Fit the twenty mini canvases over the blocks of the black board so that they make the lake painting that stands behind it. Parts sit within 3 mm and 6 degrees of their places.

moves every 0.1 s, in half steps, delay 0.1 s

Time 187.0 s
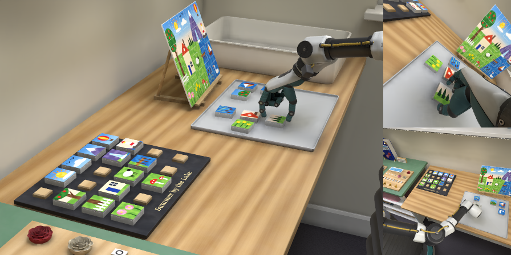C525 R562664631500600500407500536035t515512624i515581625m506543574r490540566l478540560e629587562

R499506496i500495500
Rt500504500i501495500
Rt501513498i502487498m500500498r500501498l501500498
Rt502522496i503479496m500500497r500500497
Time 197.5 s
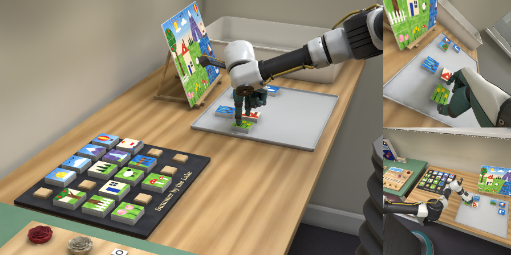C525 R538660621500600500542500591035t515512624i515582625m507543574r490540566l479539560e596584561

hold
hold
R499494498
hold
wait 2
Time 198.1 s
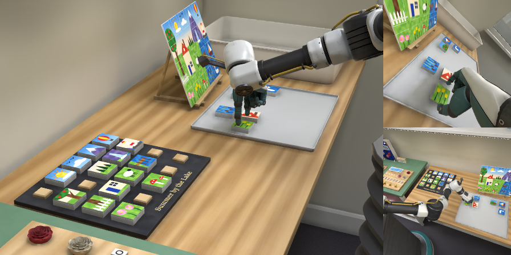C525 R538660621500600500542500591035t515512624i515582625m507543574r490540566l479539560e596585560

R501504496
R501514496501500502500
R501524496
R501524496t500505500i500495500
R501516496
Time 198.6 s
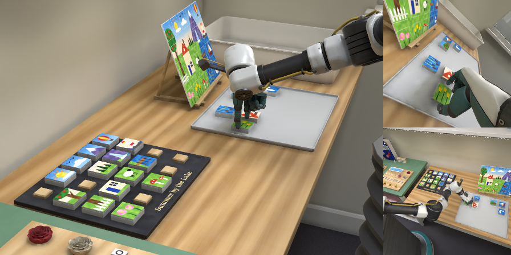C525 R538663621499600500542500591035t515512624i515582625m507543574r490540566l479539560e595588558

R501504496t500505500i500495500
R501498496t500504500i501495500
Rt501514498i502486498m500500498r500500498l500500498
Rt502523495i503477495m500500497r500500497
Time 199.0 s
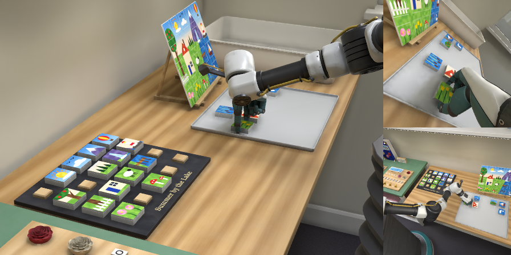C525 R537666621499600500542500591030t515515624i515577626m507543574r490540566l479539560e594591556

Ri502479495m500500497l501500497
Rt501520496i501480496m500500497r500500497
R500490498t501515498i501484497m500500497r500500497l501501498
R502480499t500513498i501486498m500500497l500500498
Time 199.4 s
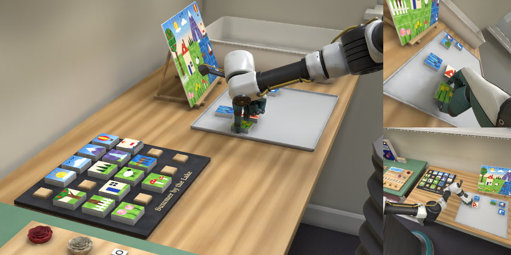C525 R537666621499600500542500591028t515517624i515576625m507543570r490540562l479539557e594591556

R502470499t500511499i501489499m500500497r500500497l500500498
R501462496t500509499i501491499m500500497l500500498
R492456490500496500500t500508499i501492499m500500497r500501497l500501498
R479452476500488500500t500507499i501493499m500501498l500501498
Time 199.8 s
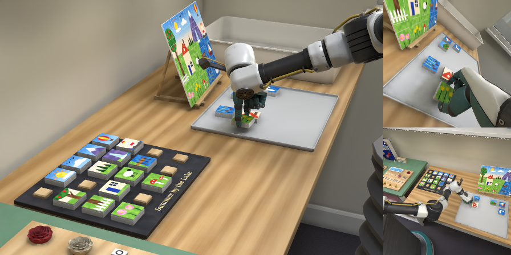C525 R537661621499600501541500591029t515516624i515577626m507543566r490540559l479540554e596586560

R462460454500478500500t500506499i501494499
R442474432498466500500m500501500r500502500
R428488415498456500500t501508499i501492499m500500501
R417494401500450500500t501511499i501490499m500501500r500501499
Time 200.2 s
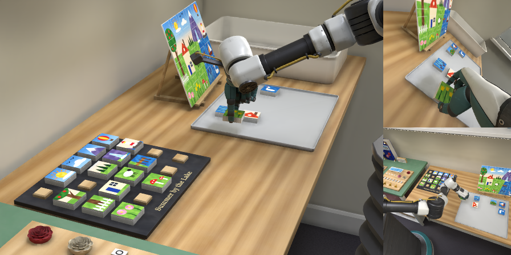C525 R528655611499600500524500597030t515516624i515577625m507544565r490542558l478541552e597577564

R415496395500448500500t501512498i501488498m500500499r500501499l500501499
R414496388500446500500r500501498
R418496387500446500500m500500498
R422498388500446500500t501511499i501489499
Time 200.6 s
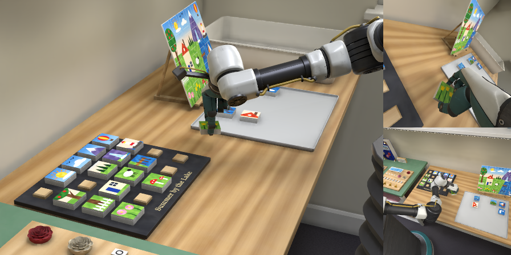C525 R511654589500600500487500599029t515516624i515576625m507544564r490543557l478542552e596591557

R423498384500444500500
R428498383500444500500
R430498380500444502500t500510499i501490499
R434498381500446502500t500509499i501491499
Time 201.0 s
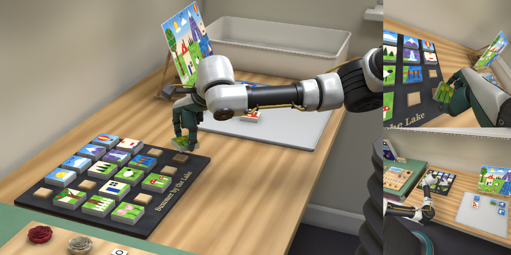C525 R496654566500600500450500587029t515517624i515577626m507545563r490543556l478542551e591607543

R437498380500446500500t500507499i501492499
R439498378500446500500i501493499m500500501r500500501
R445500381500448500500t501506499m500500502r500499501l501499501
R451504387500452502500
